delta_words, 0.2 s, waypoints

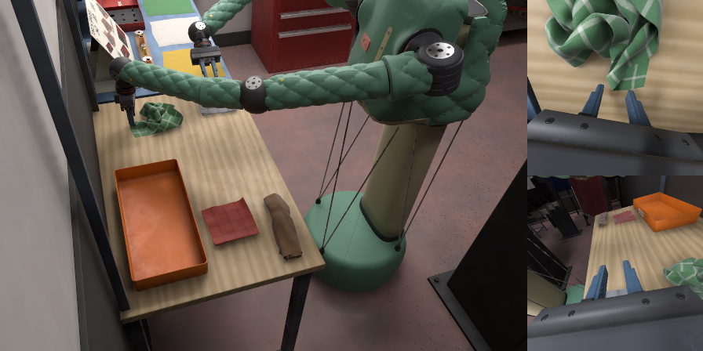R -148 1005 1491, 28 36 -89, -95 0 -31, 28. L -437 1112 1355, 0 100 0, 16 0 -99, 40. Base. Camera 2011, 4 72 70, 100 -5 0

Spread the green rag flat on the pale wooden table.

R right 0 L right 3 down 10 away 4 ccw 3 B500500500
